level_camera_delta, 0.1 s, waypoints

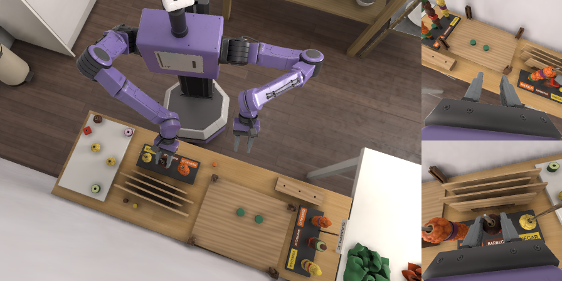R -211 1175 177, -22 74 -64, -95 0 33, 39. L 121 1054 216, -8 74 -67, -99 0 12, 39. Base. Camera 1303, 0 97 23, 100 0 0

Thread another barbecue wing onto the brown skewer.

R500516501500500500497 L500500500500501500500 B500500500
